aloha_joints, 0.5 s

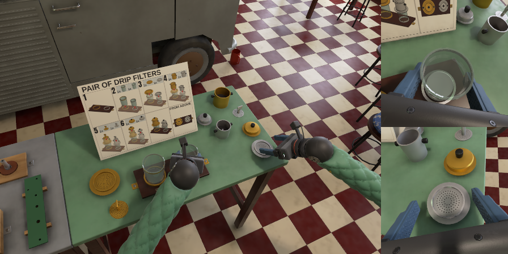R joints 22 45 -33 126 -145 65 22, 712 -180 65, 66 37 -66, 49 -87 0, 87. L joints 20 34 -29 128 -157 76 26, 715 155 82, 72 -26 -65, -35 -94 0, 64. Torso joints 679. Base. Camera 179 324 945, 60 -19 -78, -23 -97 5
[0.343, 0.599, -0.505, 2.231, -2.733, 1.321, 0.456, 0.59, 0.385, 0.779, -0.581, 2.201, -2.529, 1.132, 0.388, 0.79, 0.679, 0.000, 0.000, 0.000]

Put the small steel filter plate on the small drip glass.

[0.331, 0.599, -0.507, 2.224, -2.742, 1.305, 0.454, 0.51, 0.376, 0.749, -0.602, 2.147, -2.558, 1.094, 0.367, 0.79, 0.679, 0.000, 0.000, 0.000]
